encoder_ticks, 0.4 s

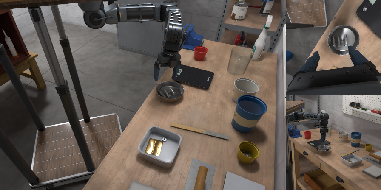R joints 0 88 84 112 84 95 151, 588 -377 1022, -11 2 -99, 99 12 -10, 94. Torso joints 335. Camera 282 -1138 1628, 18 72 -67, 97 -25 -1
2046,3049,3003,3328,2998,3129,3760,94,335

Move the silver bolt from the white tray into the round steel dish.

done
